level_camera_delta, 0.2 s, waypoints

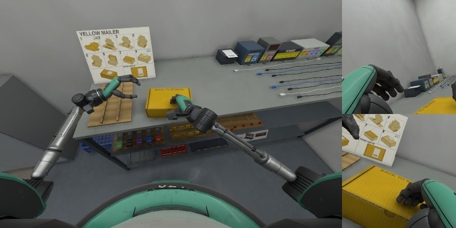R 10 429 342, -39 88 27, -5 -31 95, 66, tips 15 7 124, 21 86 125, 4 89 125, -13 96 121, -27 92 108. L -166 365 412, 84 49 24, -32 79 -51, 45, tips 15 -17 124, 21 -77 126, 4 -77 125, -12 -77 121, -27 -79 109. Base. Head 0 50. Camera 1360, 0 80 60, 100 0 0

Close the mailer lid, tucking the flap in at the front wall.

R510480500500500500486t500509500i500491500m500492501r500489501l500488501 L510500505501506510491t500495500i500506500m500505500r500505500l500504500 B500500500 E501500
